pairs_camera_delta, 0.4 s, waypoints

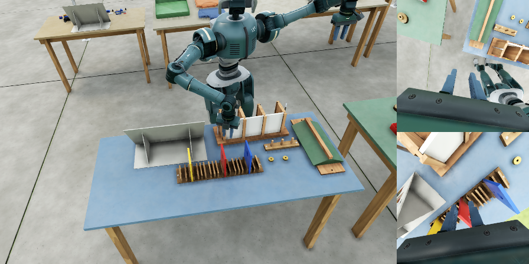R 153 13 1427, 5 71 70, 93 22 -29, 26. L 734 -497 1425, 6 72 69, -98 16 -8, 30. Base. Camera 1203, -5 -72 -69

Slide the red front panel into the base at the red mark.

R: position x=-23 y=+50 z=-28 rotation rx=-1.7 ry=-17.2 rz=-17.0 | L: position x=+0 y=+0 z=+0 | base forward=+0 left=+0 turn_left=+0.0
